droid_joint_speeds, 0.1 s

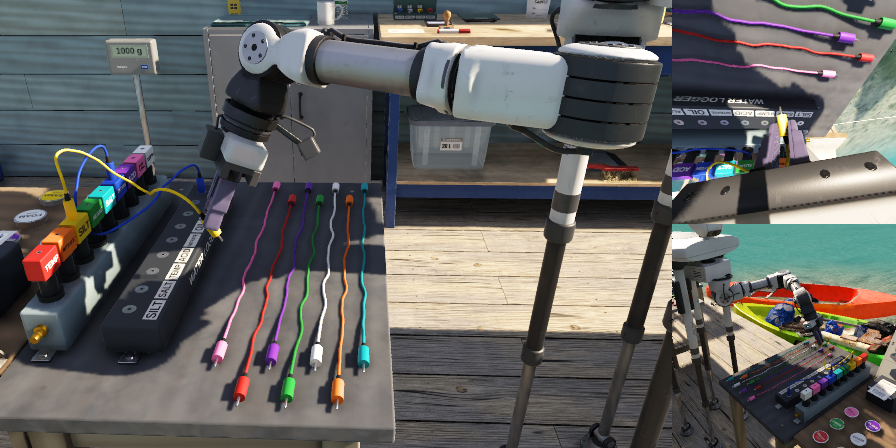R joints -54 98 88 107 -77 -76 -55, 819 10 141, 43 1 -91, 0 100 1, 13. Torso joints 628. Base. Camera 862 699 479, -26 -85 -46, -95 30 -1

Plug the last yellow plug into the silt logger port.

[-0.33, -0.33, -0.04, -0.11, 0.44, 0.91, 0.84, 0.94, -0.002, 0.000, 0.000, 0.00]
